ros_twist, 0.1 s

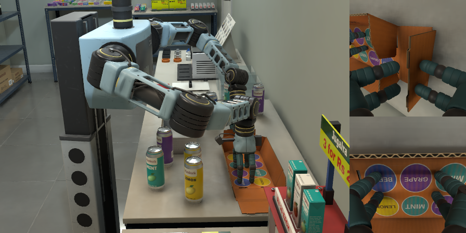R 435 -66 17, 0 0 -100, -19 98 0, 79, tips 18 -47 131, 19 48 131, -19 48 131, -19 -49 131. L 412 151 46, 10 -52 -85, -17 83 -53, 24, tips 19 23 113, 19 -18 109, -19 -18 109, -19 18 109. Base. Camera 468 -1330 699, -18 91 -36, 98 18 -3

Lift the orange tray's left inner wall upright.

right_twist: {linear: {x: 0.000, y: 0.000, z: 0.000}, angular: {x: 0.00, y: 0.00, z: 0.00}}
right_gripper: {position: 0.075}
right_thumb: {thumb_x: 0.000, thumb_y: 0.000, thumb_z: 0.000}
right_index: {index_x: 0.000, index_y: 0.000, index_z: 0.000}
right_middle: {middle_x: 0.000, middle_y: 0.000, middle_z: 0.000}
right_ring: {ring_x: 0.000, ring_y: 0.000, ring_z: 0.000}
left_twist: {linear: {x: -0.003, y: 0.010, z: -0.080}, angular: {x: 0.13, y: -0.01, z: -0.01}}
left_gripper: {position: 0.026}
left_thumb: {thumb_x: -0.003, thumb_y: -0.034, thumb_z: -0.023}
left_index: {index_x: 0.000, index_y: 0.000, index_z: 0.000}
left_middle: {middle_x: 0.000, middle_y: 0.000, middle_z: 0.000}
left_ring: {ring_x: 0.000, ring_y: 0.000, ring_z: 0.000}
cmd_vel: {linear: {x: 0.000, y: 0.000}, angular: {z: 0.00}}
